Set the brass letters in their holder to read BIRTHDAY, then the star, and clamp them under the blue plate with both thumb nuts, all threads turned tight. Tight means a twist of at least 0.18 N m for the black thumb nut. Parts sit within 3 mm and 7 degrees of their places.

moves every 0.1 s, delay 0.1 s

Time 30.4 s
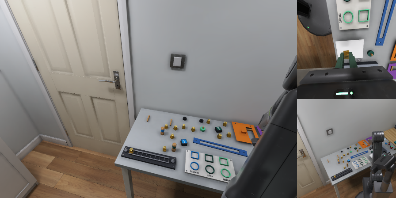C534 R618651333500600500524500597014e571522301

R436499518
R436499518
R436499518500500501500
R436499518
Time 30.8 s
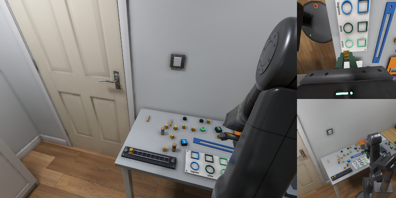C534 R595651340501600500525499597014e556518299

R436499518
R436500518
R436500519
R436499519
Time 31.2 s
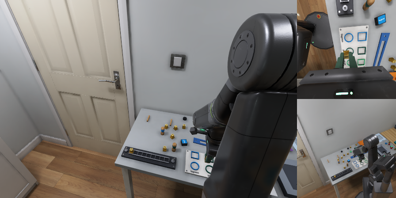C534 R564651348501600500525500597014e545517299

R436499519
R436499519
R436499519
R436499519
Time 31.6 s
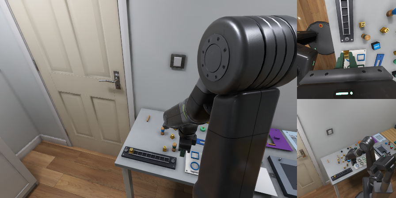C534 R537651356501600500525500597014e534518301

R436500519500501501500
R436500519
R436501519
R437508519
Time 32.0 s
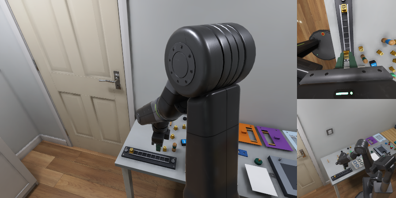C534 R513651363501600500526500597014e523521305

R441518518
R452530515
R465536511
R480529507
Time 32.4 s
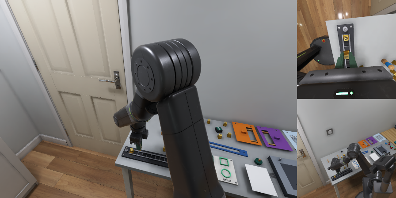C534 R487661370500600500526500597014e509529314

R492517504
R499507501
hold
hold
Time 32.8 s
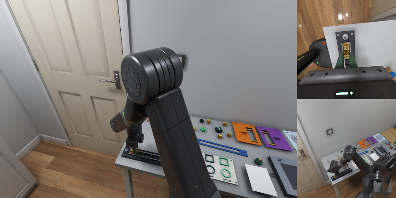C534 R484668371500600500526500597014e502534319

hold
hold
hold
R502500500
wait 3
R501501499
R501503499
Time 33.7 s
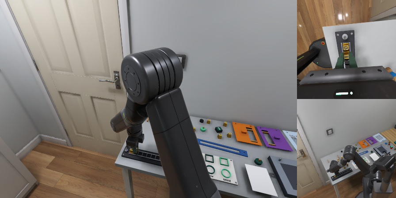C534 R484668371500600500526500597014e502534320

R501505500
R501506500
R501505500
R501504499500500500514
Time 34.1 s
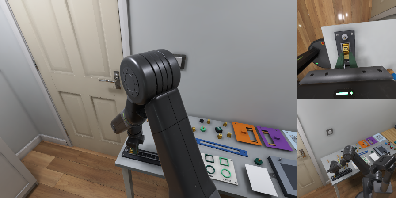C534 R484670371500600500526500597014e502535321

R501502499
hold
hold
hold
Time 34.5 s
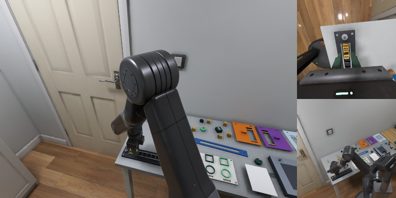C534 R484671371500600500526500597027e501536322

hold
R501499500
R502494500
R505487500500498500500
R515474502500493500500
R528465506500487500500
